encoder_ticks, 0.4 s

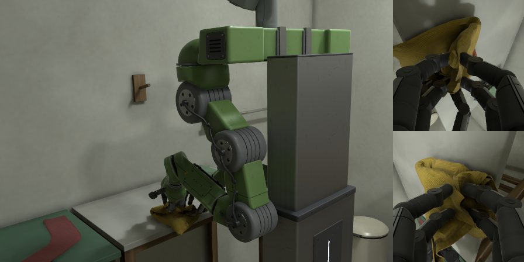R joints -59 -27 12 123 125 88 25, 363 43 38, 68 21 -70, -71 -4 -70, 10, tips 18 -14 147, 18 13 147, -18 14 146, -18 -13 147. L joints -1 -49 24 135 41 -82 -165, 370 121 78, 62 -30 -72, 75 -5 66, 2, tips 19 6 146, 18 -12 147, -18 -7 148, -18 8 148. Torso joints 684. Base. Camera -649 823 579, 76 -62 -20, -64 -77 -4
1376,1745,2188,3453,3466,3050,2335,10,18,-14,147,18,13,147,-18,14,146,-18,-13,147,2035,1486,2321,3580,2516,1116,170,2,19,6,146,18,-12,147,-18,-7,148,-18,8,148,684,0,0,2048

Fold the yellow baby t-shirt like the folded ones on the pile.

1369,1741,2185,3454,3462,3049,2343,0,18,-5,147,18,4,147,-18,7,147,-18,-4,147,2035,1486,2321,3580,2516,1116,169,0,18,-25,125,18,33,115,-18,38,112,-18,-38,112,684,0,0,2048
